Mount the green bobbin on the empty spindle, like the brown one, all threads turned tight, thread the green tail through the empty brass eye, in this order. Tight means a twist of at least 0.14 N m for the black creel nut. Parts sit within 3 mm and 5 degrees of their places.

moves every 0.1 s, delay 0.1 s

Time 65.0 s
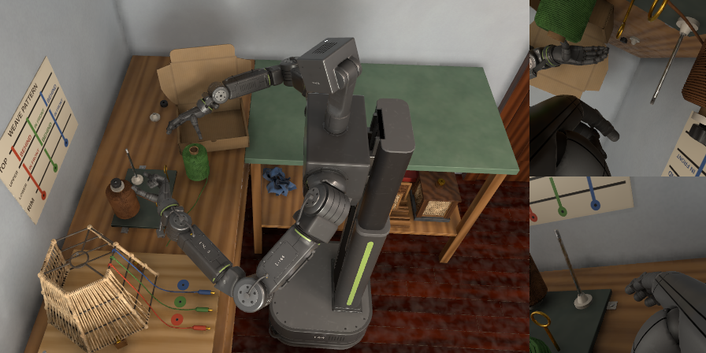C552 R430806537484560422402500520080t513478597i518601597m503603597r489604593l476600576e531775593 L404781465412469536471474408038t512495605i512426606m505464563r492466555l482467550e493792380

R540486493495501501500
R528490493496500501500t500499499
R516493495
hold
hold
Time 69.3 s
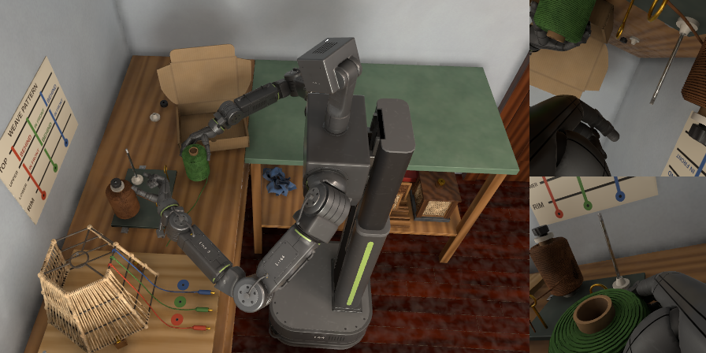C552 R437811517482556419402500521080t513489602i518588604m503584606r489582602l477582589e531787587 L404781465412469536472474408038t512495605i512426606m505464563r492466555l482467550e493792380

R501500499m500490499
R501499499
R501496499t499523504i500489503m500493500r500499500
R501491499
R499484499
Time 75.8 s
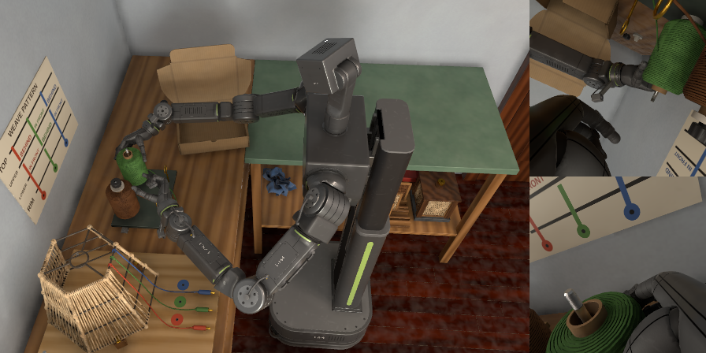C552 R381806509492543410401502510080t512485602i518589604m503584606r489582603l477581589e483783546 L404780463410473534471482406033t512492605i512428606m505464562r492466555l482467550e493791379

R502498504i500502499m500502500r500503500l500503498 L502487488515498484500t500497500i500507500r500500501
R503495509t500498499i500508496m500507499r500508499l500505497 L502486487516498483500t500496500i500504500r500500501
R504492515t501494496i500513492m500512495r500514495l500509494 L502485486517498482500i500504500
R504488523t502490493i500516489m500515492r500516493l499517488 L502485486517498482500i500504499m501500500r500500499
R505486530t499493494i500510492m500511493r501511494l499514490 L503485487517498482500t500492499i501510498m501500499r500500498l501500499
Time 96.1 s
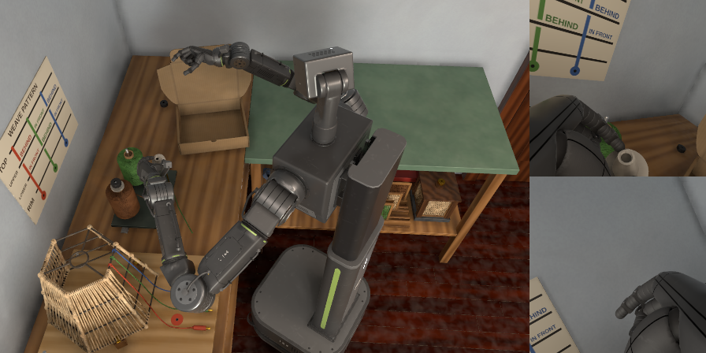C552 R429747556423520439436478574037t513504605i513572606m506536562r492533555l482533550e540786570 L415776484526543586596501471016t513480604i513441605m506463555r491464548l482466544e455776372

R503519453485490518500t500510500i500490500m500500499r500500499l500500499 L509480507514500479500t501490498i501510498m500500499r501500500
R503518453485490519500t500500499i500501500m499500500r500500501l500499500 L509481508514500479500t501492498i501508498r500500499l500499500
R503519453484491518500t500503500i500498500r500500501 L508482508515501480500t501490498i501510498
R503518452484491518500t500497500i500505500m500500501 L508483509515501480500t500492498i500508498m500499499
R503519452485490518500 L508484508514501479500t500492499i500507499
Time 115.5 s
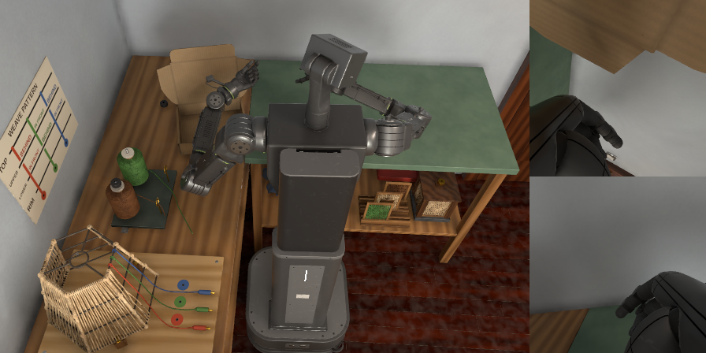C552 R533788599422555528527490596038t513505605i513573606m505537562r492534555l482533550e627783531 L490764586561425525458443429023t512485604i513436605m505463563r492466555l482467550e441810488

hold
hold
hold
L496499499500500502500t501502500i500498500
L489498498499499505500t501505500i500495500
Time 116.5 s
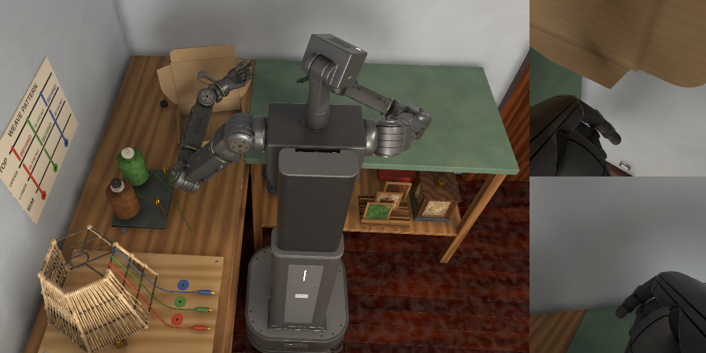C552 R534787599422555528527490596038t513505605i513573606m505537562r492534555l482533550e628783531 L479763585572437529469434431030t513490604i513431605m505463563r492466555l482467550e428800485

L444495491497498523500
L442497490498498524500
L440499489499498524500
L438501489500498524500
L436503488501499523500
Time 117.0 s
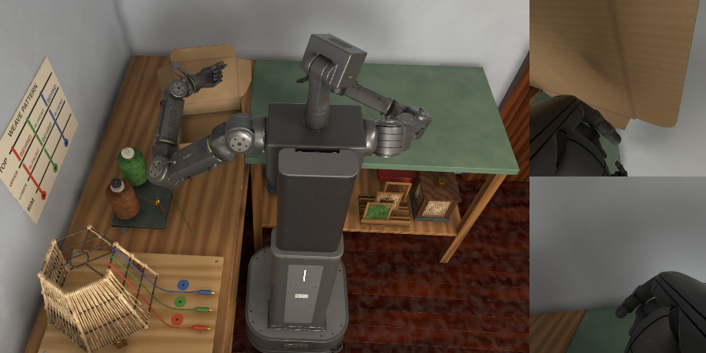C552 R534787599422555528527490596038t513505605i513573606m505537562r492534555l482533550e628783531 L456763581588465533495426433030t513490604i513431605m505463563r492466555l482467550e418787479

L436506489502499523500
L436509489503499523500
L436513490503499523500e489480496
L437517491504499523500e488476494
L439521493505499523500e487472494
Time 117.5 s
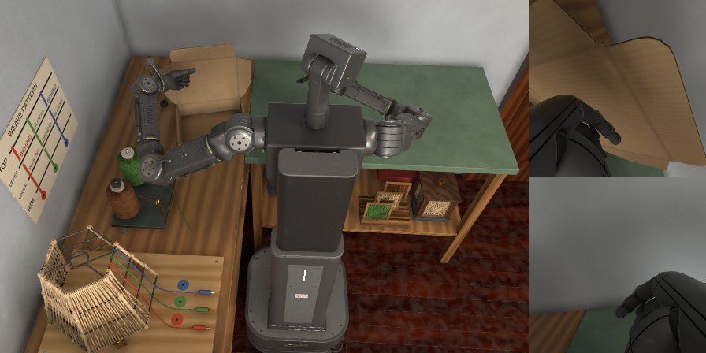C552 R534787599422556528527490596038t513505605i513573606m505537562r492534555l482533550e628783531 L432767578594491534518429432030t513490604i513431605m505463563r492466555l482467550e415782478

L441525495506499523500e490477497
L444529499507498523500
L447533502507498524500
L452538506508497524500
L456542509508497524500
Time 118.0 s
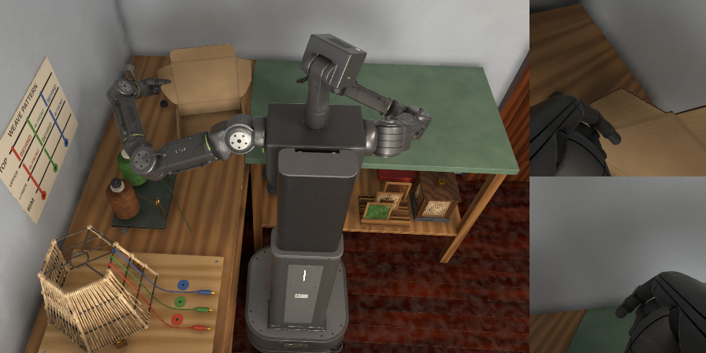C552 R534787599422556528527490596038t513505605i513573606m505537562r492534555l482533550e628783531 L405780577591521536542447426030t513490604i513431605m505463563r492466555l482467550e411774478

L460546512508497523500
L464549516507497523500
L470551520507497523500
L476554524506497523500
L481555527506496523500
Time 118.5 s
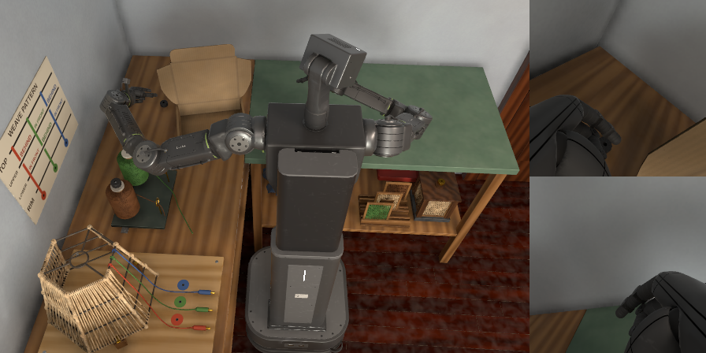C552 R534787599422556528527490596038t513505605i513573606m505537562r492534555l482533550e628783531 L390798582580542542556469423030t513490604i513431605m505463563r492466555l482467550e412776485

L485555529506496522500
L489551528505497520500
L493545526504497517500
L496535521503498514500
L499525515502498510500
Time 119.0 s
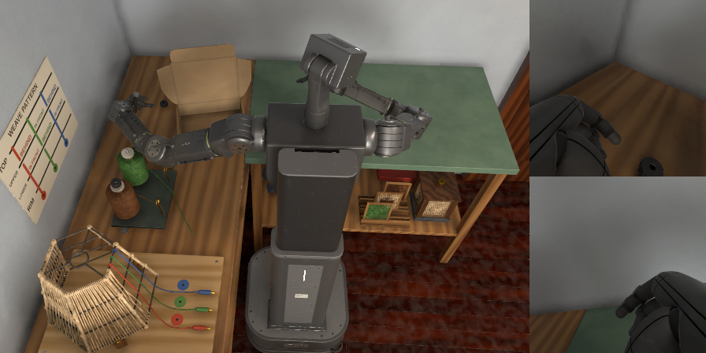C552 R534787599422556528527490596038t513505605i513573606m505537562r492534555l482533550e628783531 L382820594564559549565493424030t513490604i513431605m505463563r492466555l482467550e418784499

L501515509501499506500
hold
hold
hold
L501499499
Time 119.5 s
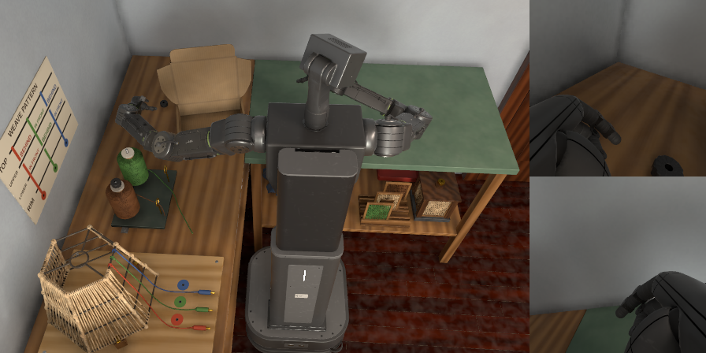C552 R534787599422556528527490596038t513505605i513573606m505537562r492534555l482533550e628783531 L381827598557564551566500425030t513490604i513431605m505463563r492466555l482467550e421786505

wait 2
L504500501
L507502503
L513505508
L517507511
L520509514
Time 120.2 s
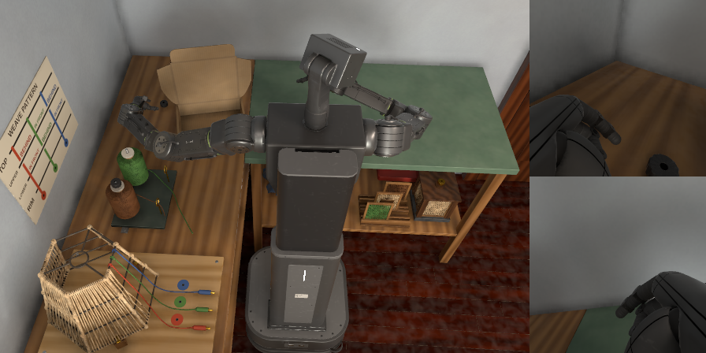C552 R534787599422556528527490596038t513505605i513573606m505537562r492534555l482533550e628783531 L384829601557564551566500425030t513490604i513431605m505463563r492466555l482467550e422787505

L519509514
L518509513
L515507511t500496500i500503500
L512505508t500494500i500505500
L509503505t500494500i500505500
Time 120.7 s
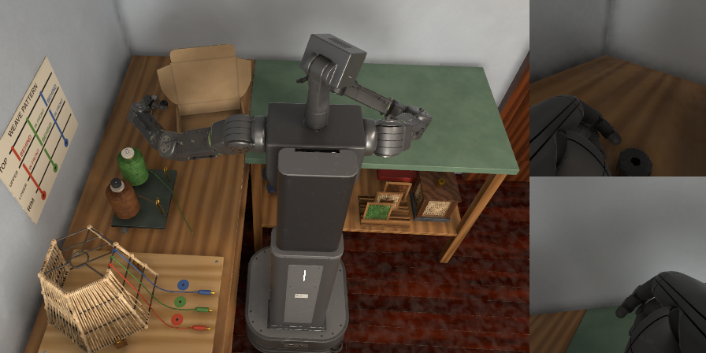C552 R534787599422556528527490596038t513505605i513573606m505537562r492534555l482533550e628783531 L391833606557564551566500425026t513487604i513434605m505463563r492466555l482467550e425790508

L505502503t500495500i500505500
L503500501t500496500i500505500
L502499500500499501500t500496500i500505500
Lt500496500i500505500
Lt500501500i499500500
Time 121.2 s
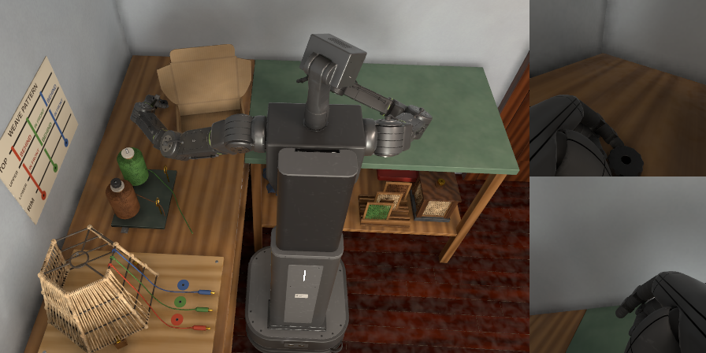C552 R534787599422556528527490596038t513505605i513573606m505537562r492534555l482533550e628783531 L392833607557564551567500426018t513482605i513440605m505463563r492466555l482467550e426790509

L501499499500500500500t500494499i500506499m500500499r500500499l501500500
Lt501487497i502513497m500500497r500500498l501500498
Lt501482495i502517495r500500497
Li502516495m500500497l501500498
Lt501482495i502518495m500500497r500500498l501500498
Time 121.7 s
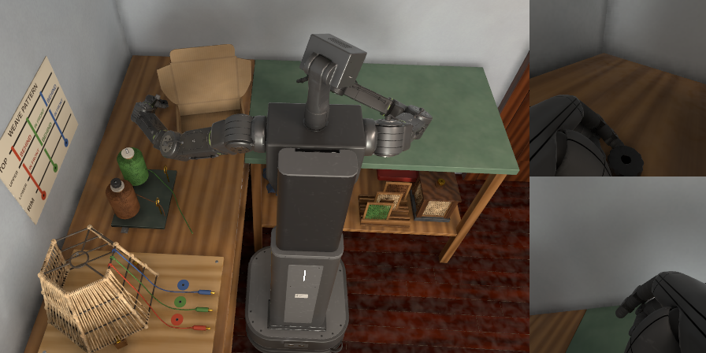C552 R534787599422556528527490596038t513505605i513573606m505537562r492534555l482533550e628783531 L392834607557564551567500426015t513480604i512442605m506463560r492466553l482467548e426790509

Lr500500498
Lm500500497r500500498l500500498
L501497499r500500498l500500498
L502494499
L500488497m500500498r500500498l500499498
L498480494
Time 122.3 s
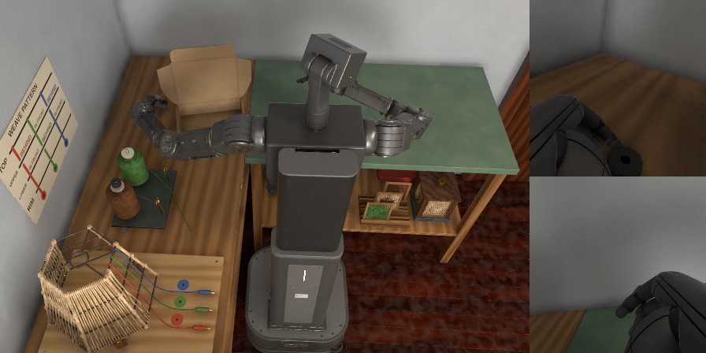C552 R534787599422556528527490596038t513505605i513573606m505537562r492534555l482533550e628783531 L392833607557565551567500426015t513480604i512442605m506463555r492467550l482467545e425790508

L493470489500498501500
L487461484499497501500m500499498r500499499l500499499
L482454478499496502500
L478450472499495502500
L477449466499494502500e474469459
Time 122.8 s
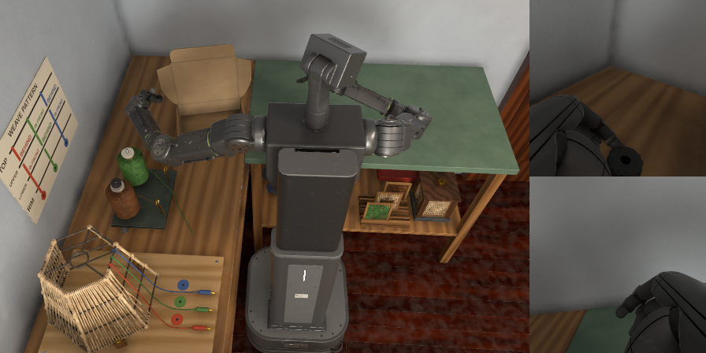C552 R534787599422555528527490596038t513505605i513573606m505537562r492534555l482533550e628783531 L388821603554566552569500428016t513480604i512442605m506462553r492466548l482465543e419786500

L478448462499493502500r500499499
L481448459500493502500
L485449456500493501500
L488452452501492501500
L491455447501492501500t501482495r499499500
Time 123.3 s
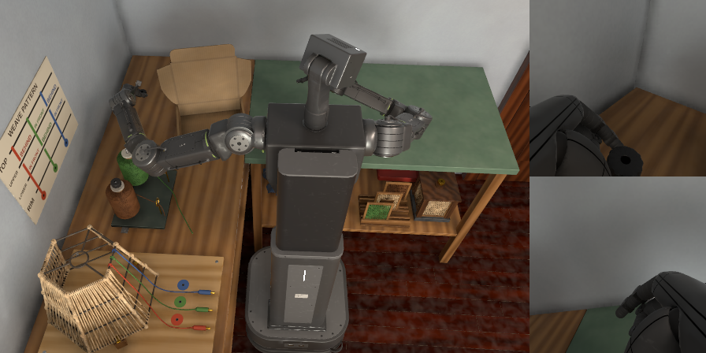C552 R534787599422555528527490596038t513505605i513573606m505537562r492534555l482533550e628784531 L378799586546568557577502436016t513480604i512442605m506462552r492465547l482465543e411774477

L493459443501491501500
L496462439502490501500
L499467436502489500500
L502472434502489500500
L505477432502489499500e526517456
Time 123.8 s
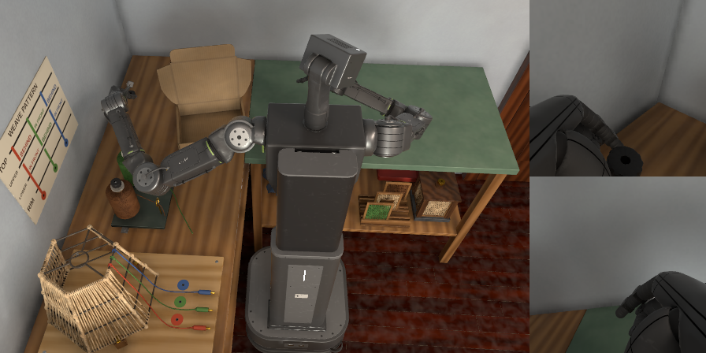C552 R534787599422555528527490596038t513505605i513573606m505537562r492534555l482533550e628784531 L376784566538567564584504446016t512480604i512442605m506462552r491464547l482465543e415778463

L508483431502489499500e530516456
L510488430502489498500e534516456
L511493429501488498500e538516458
L511498429501488498500e542516460
L511503429501487498500e546515462
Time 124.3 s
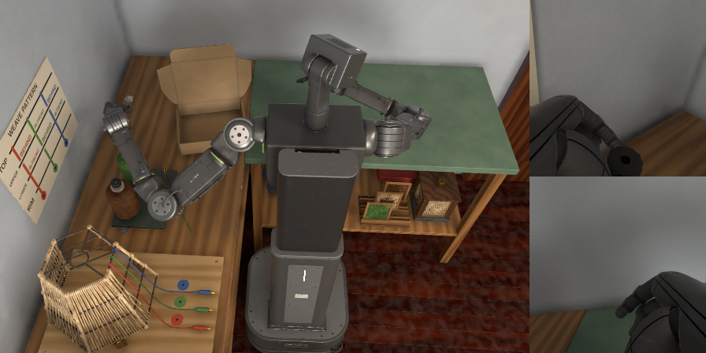C552 R534787599422556528527490596038t513505605i513573606m505537562r492534555l482533550e627783531 L379776535526565571593504462016t512480604i512442605m506462552r491464547l482465543e431787441

L510508429501487498500
L509512430500487497500
L507515434499487497500
L506517440499488498500
L504516451499490498500
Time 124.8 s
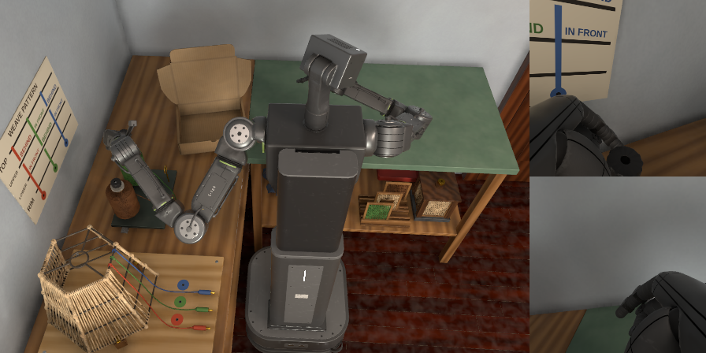C552 R534787599422556528527490596038t513505605i513573606m505537562r492534555l482533550e627783531 L382779510515564575598502478016t512480604i512442605m506462552r491464547l482465543e447791430

L503513464499493499500
L502509477499495499500
L501505487
hold
hold
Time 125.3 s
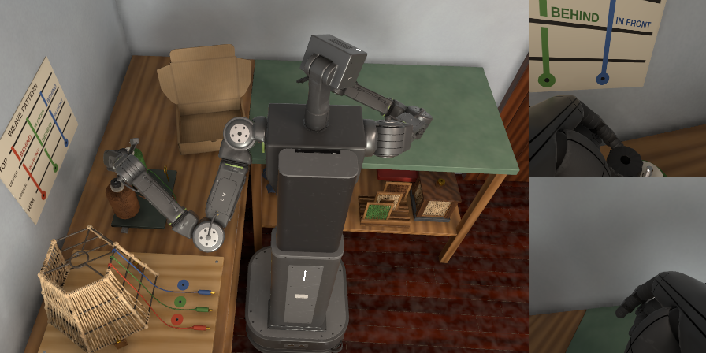C552 R534787599422555528527490596038t513505605i513573606m505537562r492534555l482533550e627783531 L383784496508565576599500489016t512480604i512442605m506462552r491464547l482465543e459793425

hold
hold
L501500504
L500500509
L500501517
L500501522
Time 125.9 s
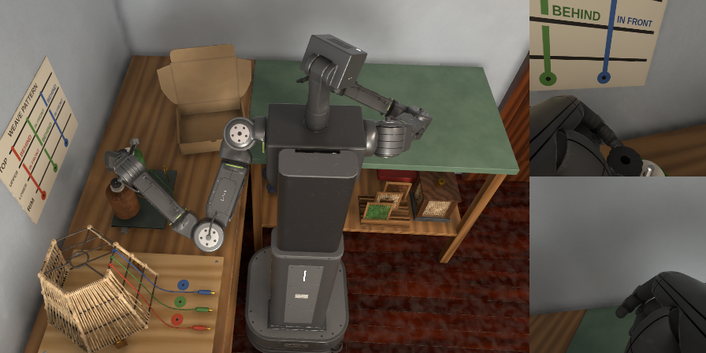C552 R534787599422555528527490596038t513505605i513573606m505537562r492534555l482533550e627783531 L383784497508565576599500489016t512480604i512442605m506462552r491464547l482465543e458793426

L500502524
L500501521500500501500
L500501514
L500502508
L501505503
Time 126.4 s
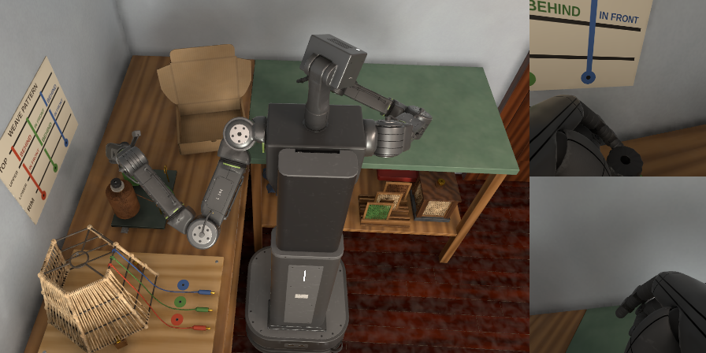C552 R534787599422556528527490596038t513505605i513573606m505537562r492534555l482533550e627783531 L382785505508565576599501489016t512480604i512442605m506462552r491464547l482465543e454794429

L501508500
L501510499
L501511499
L501509499
L501507499
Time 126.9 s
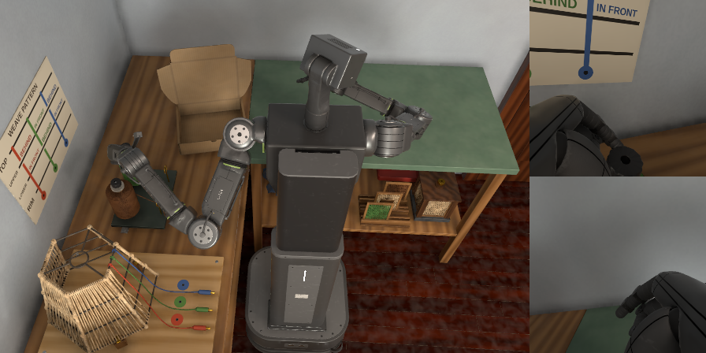C552 R534787599422556528527490596038t513505605i513573606m505537562r492534555l482533550e627783531 L382789506508565576599501489016t512480604i512442605m506462552r491464547l482465543e456796430

hold
hold
L500501500t500483495i503519494
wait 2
Lt500491498i502509498
Lt500499500i500499500
Lt500501500
L501500500t500501500i500498500
L501498498t500502500i500498500
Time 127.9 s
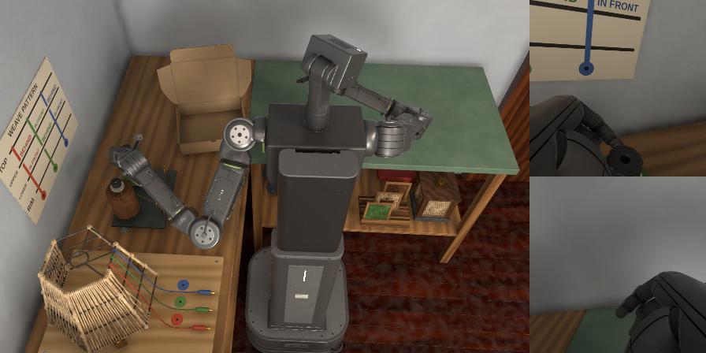C552 R534787599422555528527490596038t513505605i513573606m505537562r492534555l482533550e627784531 L382790506508565576599501489018t512482604i512440605m506462552r491464547l482465543e456797430

L501496496t500502500i500497500
L500491492t500508500i500492500m500501504r500500501l500500502
L501487491501501500500t500507500m500502506r500502505l500501502
L503479494501502500500m500501507r500501504l500502505
L506474502501504500500m500500505l500501503
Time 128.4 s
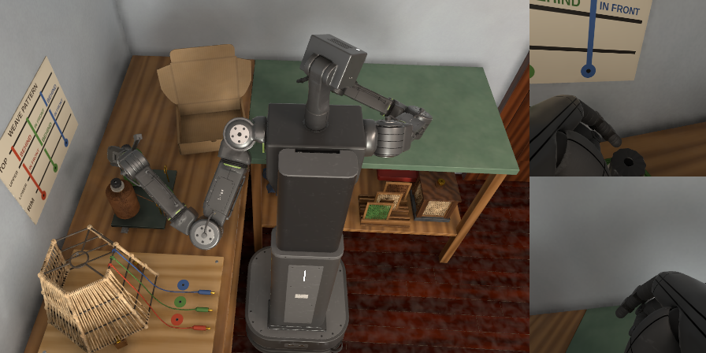C552 R534787599422555528527490596038t513505605i513573606m505537562r492534555l482533550e627783531 L382788505508565576599501489028t512489604i512433605m506463556r491465549l482466544e456795429

L511468516501506501500m500500504r500500502
L516465529502509501500l501500501
L520465541502510501500r500500502
L524465549502511501500l500500501
L526468553502511501500r500500502l500500501
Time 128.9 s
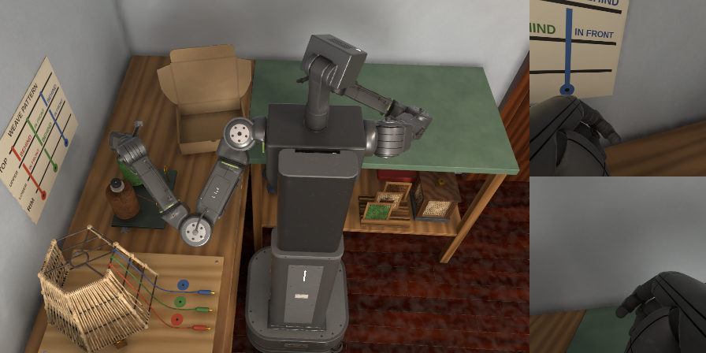C552 R534787599422555528527490596038t513505605i513573606m505537562r492534555l482533550e627783531 L388774514515563576598502479030t512490604i512431605m506464562r491466553l482467548e445790431

L528470555503511501500l500500501
L529473555503512500500l501500501
L529475556503512500500l501500501e461483529
L530476557503512500500e461481532
L530477557503511500500l500500501e462479535
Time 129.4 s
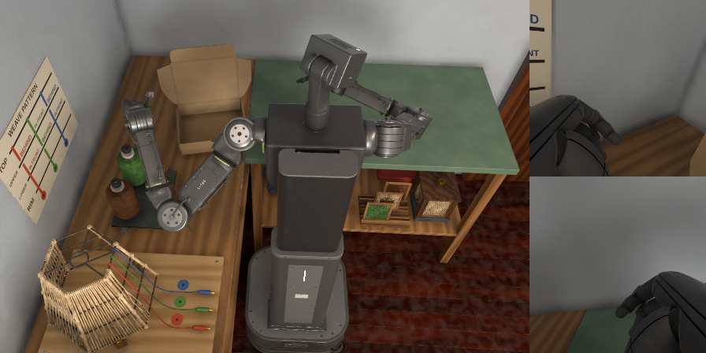C552 R534787599422556528527490596038t513505605i513573606m505537562r492534555l482533550e627783531 L399763538527561574593503463030t512490604i512431605m506464562r491466555l482467549e428784442

L530478557503511500500e464478538
L530479556503511500500e466475540
L528481552503511499500
L524483546502509499500
L518486535502507499500
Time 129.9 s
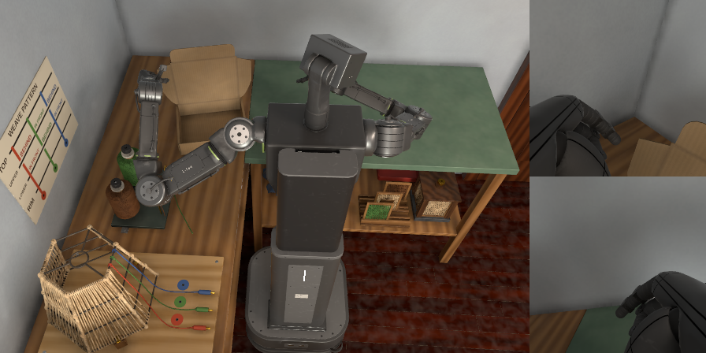C552 R534788599422556528527490596038t513505605i513573606m505537562r492534555l482533550e627784531 L410755559538559571586504450030t512490604i512431605m506464562r491466555l482467550e416776455

L513489524501505500500
L508494513
L504496505
hold
hold
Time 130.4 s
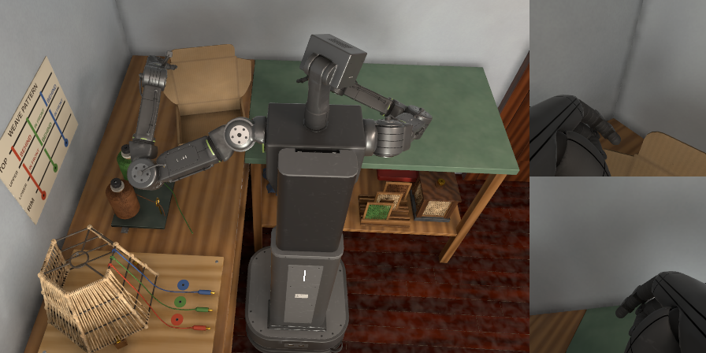C552 R534787599422556528527490596038t513505605i513573606m505537562r492534555l482533550e627784531 L416751570544558569583504444030t512490604i512431605m506464562r491466555l482467550e411770463

hold
Ri500501500
Rt500497500i502505500m499501509
Rt500491500i504511500m499510527
Rt500487499i505513499m499535539
Rt500488499i505510499m501546532
Rm501537515
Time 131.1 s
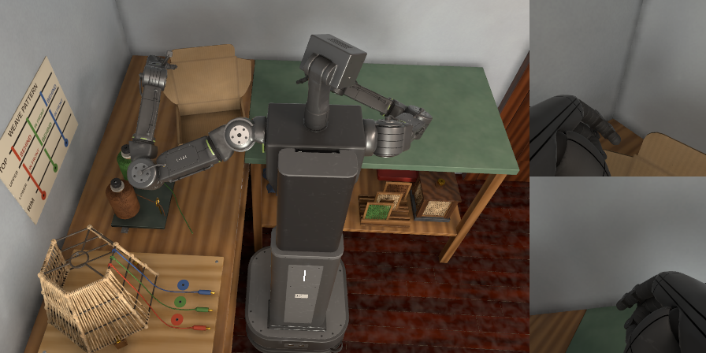C552 R534787599422556528527490596057t513496604i516585606m504547591r492534555l482533550e627784531 L416751570544558569583504444030t512490604i512431605m506464562r491466555l482467550e411770463

Rm501523502
hold
hold
R501498499 L501497499
R501492499e500492500 L501492499e500491499
